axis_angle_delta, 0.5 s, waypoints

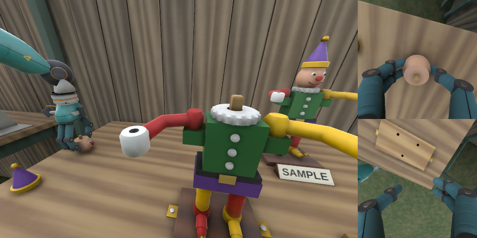R 354 -395 1006, 0 0 -100, 69 -73 0, 60, tips 0 -39 145, 12 38 146, -12 38 147. L 379 516 816, 0 -1 -100, 90 43 0, 45, tips 0 31 145, 12 -30 146, -12 -32 147. Base. Head 25 22. Camera 192 39 1058, 84 39 -38, 42 -91 0

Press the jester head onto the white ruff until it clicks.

right position: 0.0 0.0 0.0; gripper: 6.1; thumb: 0.0 0.0 0.1; index: 0.0 0.0 0.0; middle: 0.0 0.0 0.0
left position: -0.1 -1.5 6.3; rotation: 0.00 0.00 -1.00 4.3; gripper: 3.0; thumb: 0.0 -3.4 -1.4; index: 0.0 2.6 -0.8; middle: 0.0 2.9 -0.9
base: 0.0 0.0 0.0
head: -0.1 0.0
